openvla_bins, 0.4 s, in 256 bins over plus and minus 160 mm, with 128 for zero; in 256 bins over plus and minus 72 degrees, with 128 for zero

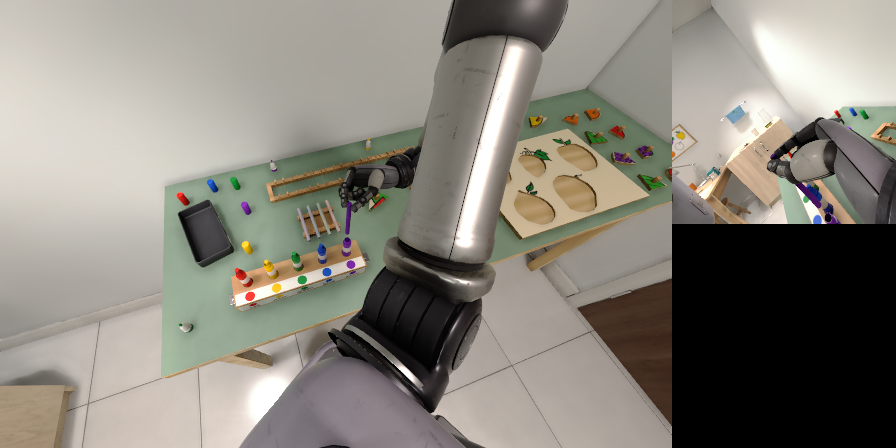R 25 -34 438, -41 77 -48, -91 -35 21, 0, tips 12 31 105, 13 48 105, 5 37 59, -8 34 52. Base. Head -48 58. Camera 579, 0 -52 -85

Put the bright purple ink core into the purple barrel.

129 133 136 126 129 128 1 128 128 128 128 128 128 128 128 128 128 128 128 128 128 128 128 128
